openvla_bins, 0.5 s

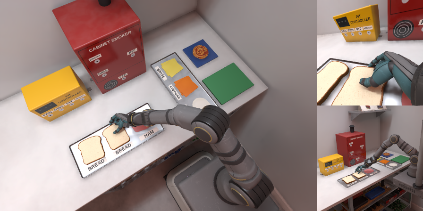R -219 107 875, -62 70 35, -52 -70 49, 25, tips 13 13 105, 13 65 105, 5 36 63. Base. Camera 871, -1 -38 -93

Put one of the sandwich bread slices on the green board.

128 128 127 128 128 128 81 128 128 128 127 129 129 128 128 128 128 128 128
